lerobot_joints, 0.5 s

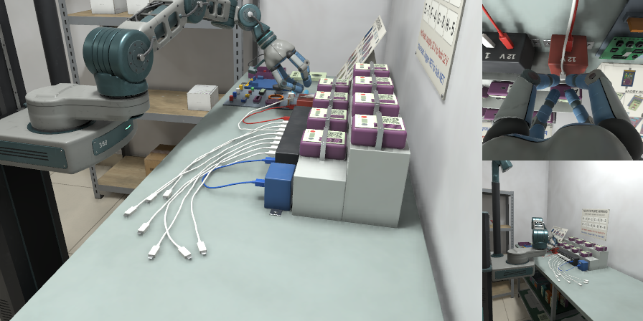R joints -8 -70 64 48 59 40 -21, 564 492 917, 67 -1 -74, 50 75 43, 21, tips 0 -20 157, 20 0 157, 0 20 157, -20 0 157. Torso joints 575. Base. Camera 743 -795 1276, -26 86 -44, 96 28 -1
{"j1.pos": -7.8, "j2.pos": -70.3, "j3.pos": 63.6, "j4.pos": 48.3, "j5.pos": 59.1, "j6.pos": 40.0, "j7.pos": -20.9, "grip.pos": 13, "thumb_x.pos": 0.0, "thumb_y.pos": -20.4, "thumb_z.pos": 157.3, "index_x.pos": 20.3, "index_y.pos": 0.0, "index_z.pos": 157.2, "middle_x.pos": 0.0, "middle_y.pos": 20.0, "middle_z.pos": 157.3, "ring_x.pos": -20.2, "ring_y.pos": 0.0, "ring_z.pos": 157.3, "t1.pos": 575.3, "forward.pos": 0.0, "left.pos": 0.0, "turn_left.pos": 0.0}

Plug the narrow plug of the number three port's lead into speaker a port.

{"j1.pos": -7.3, "j2.pos": -69.9, "j3.pos": 65.7, "j4.pos": 47.9, "j5.pos": 57.0, "j6.pos": 38.7, "j7.pos": -19.2, "grip.pos": 14, "thumb_x.pos": 0.0, "thumb_y.pos": -19.9, "thumb_z.pos": 156.8, "index_x.pos": 20.7, "index_y.pos": 0.0, "index_z.pos": 157.4, "middle_x.pos": 0.0, "middle_y.pos": 20.4, "middle_z.pos": 157.5, "ring_x.pos": -20.1, "ring_y.pos": 0.0, "ring_z.pos": 156.7, "t1.pos": 575.3, "forward.pos": -0.1, "left.pos": 0.0, "turn_left.pos": 0.0}
